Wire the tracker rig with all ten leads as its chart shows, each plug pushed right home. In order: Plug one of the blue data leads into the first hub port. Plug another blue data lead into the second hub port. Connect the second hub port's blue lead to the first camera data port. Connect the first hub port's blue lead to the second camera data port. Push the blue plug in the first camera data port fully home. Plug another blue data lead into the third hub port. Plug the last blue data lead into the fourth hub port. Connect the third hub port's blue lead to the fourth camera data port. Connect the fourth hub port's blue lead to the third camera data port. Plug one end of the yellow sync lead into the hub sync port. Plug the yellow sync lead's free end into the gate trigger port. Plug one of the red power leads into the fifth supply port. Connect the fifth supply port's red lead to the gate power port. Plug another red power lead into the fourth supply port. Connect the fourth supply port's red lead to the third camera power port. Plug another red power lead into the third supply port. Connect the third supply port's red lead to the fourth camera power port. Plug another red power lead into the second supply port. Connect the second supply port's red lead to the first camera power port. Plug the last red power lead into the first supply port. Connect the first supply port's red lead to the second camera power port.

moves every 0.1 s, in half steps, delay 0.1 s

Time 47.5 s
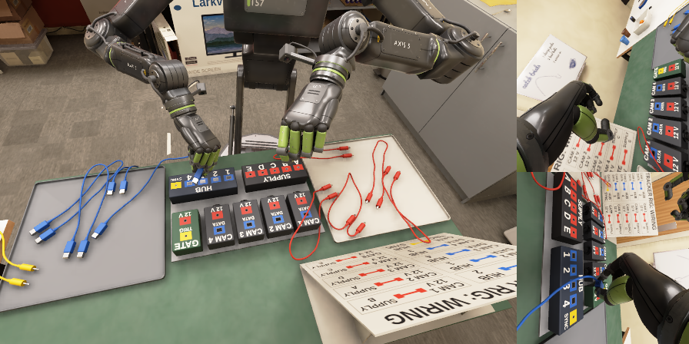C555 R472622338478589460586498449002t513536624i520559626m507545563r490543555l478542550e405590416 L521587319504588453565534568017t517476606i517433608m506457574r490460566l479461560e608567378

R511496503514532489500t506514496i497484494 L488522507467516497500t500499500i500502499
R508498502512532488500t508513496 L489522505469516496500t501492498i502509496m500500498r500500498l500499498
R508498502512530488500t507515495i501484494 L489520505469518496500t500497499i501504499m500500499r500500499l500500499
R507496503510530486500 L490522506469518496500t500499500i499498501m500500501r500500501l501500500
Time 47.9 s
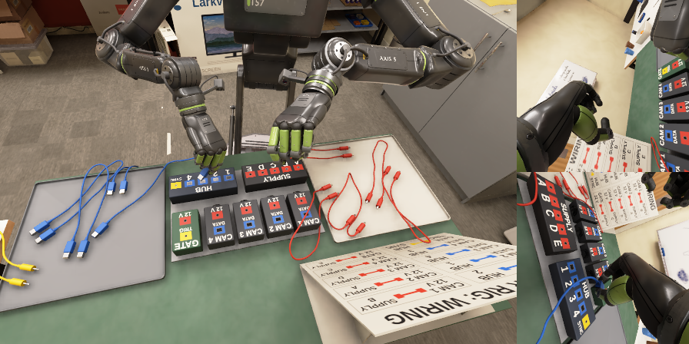C555 R474622339478594475571498430004t516534624i516559626m507545563r490543555l478542550e410594413 L518591319500574432573546550010t517472605i518437606m506457573r490460565l478461559e611574383

R507496503510532486500t502516495i502485495 L490522506469518496500r500500501
R508498505510532486500 L490522506469520496500i499496501l500500501
R507498503509532485500 L491522505469522496500t500501501
R507498503507532484500 L491522505471522495500
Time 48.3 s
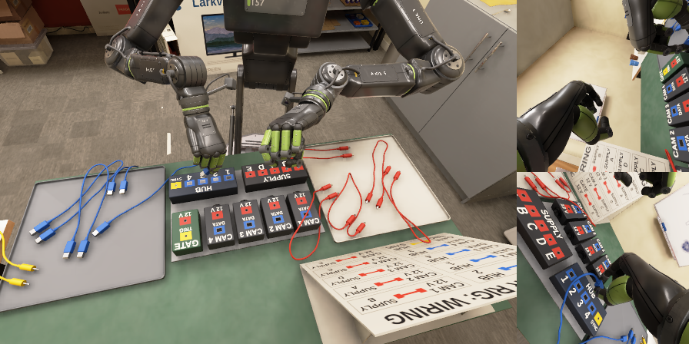C555 R476622340484598487552497415003t517534624i515560626m507545563r490543555l478542550e414597412 L515596320491556418581552527013t517473606i517433608m506457575r490460566l479461559e613581388

R507498503507532484500 L490520504472522496500
R506498506505530485500 L490520504475522497500
R506498506504530483500t500515495 L491516505481516495500
R505496504503532482500 L496510505486510497500e497518514
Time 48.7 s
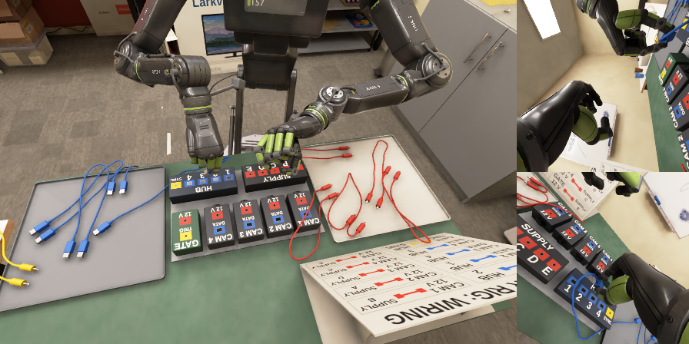C555 R477622340493600494533497406003t517534624i515560626m507545563r490543555l478542550e417600413 L513599320480541411585553506014t517473607i517433608m506457575r490460566l478461560e613587393

R505498504504532483500 L498504504493506500500
R506498506501532483500
R507498507499532484500
R506498506499532484500
